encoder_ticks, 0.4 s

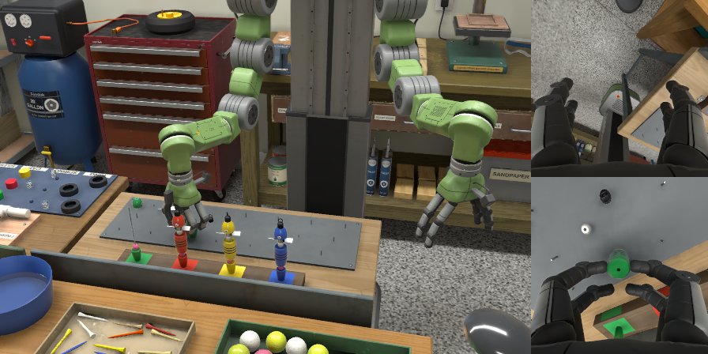R joints 12 3 20 82 132 132 58, 484 -287 34, 0 0 -100, 48 88 0, 25, tips 18 -21 131, 18 20 131, -18 16 131, -18 -15 131. L joints 20 5 63 40 127 138 -130, 537 366 162, 0 0 -100, 53 -85 -1, 126, tips 18 74 147, 18 -74 147, -18 -74 147, -18 74 147. Torso joints 825. Base. Camera 1589 222 871, -84 -22 -50, -24 97 -2
2190,2085,2271,2975,3548,3545,2711,25,18,-21,131,18,20,131,-18,16,131,-18,-15,131,2276,2104,2762,2504,3498,3614,566,126,18,74,147,18,-74,147,-18,-74,147,-18,74,147,825,0,0,2048

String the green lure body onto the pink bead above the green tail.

2190,2083,2270,2977,3549,3542,2712,9,18,-17,128,18,8,126,-18,7,126,-18,-7,126,2277,2104,2763,2504,3498,3614,566,126,18,74,147,18,-74,147,-18,-74,147,-18,74,147,825,0,0,2048
